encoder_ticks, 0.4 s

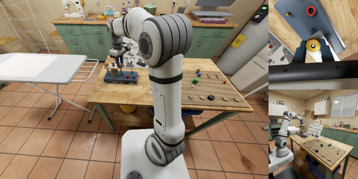R joints -24 20 86 0 73 -29, 552 222 144, 1 0 -100, -80 59 -1, 29. Torso joints 321. Base. Camera 1 147 527, 63 -3 -77, -5 -100 0
1771,2273,3031,2046,2883,1716,29,321,0,0,2048

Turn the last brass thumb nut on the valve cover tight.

1769,2269,3035,2042,2883,2310,0,321,0,0,2048
